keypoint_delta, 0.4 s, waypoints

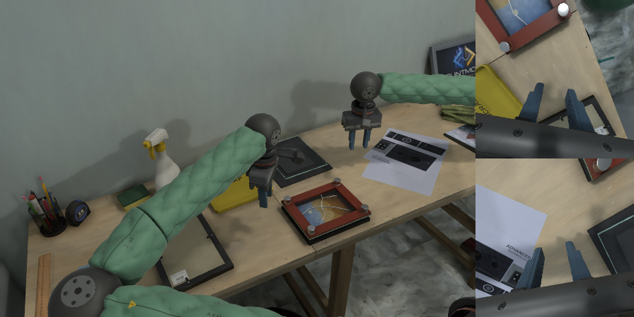R 329 740 1015, 0 100 0, -100 0 -7, 34. L 14 693 743, 0 100 0, -32 0 -95, 34. Camera 844, -5 60 80, 100 9 0

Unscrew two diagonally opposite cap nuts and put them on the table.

R457507448500500491500500504 L556529485469501529533501470
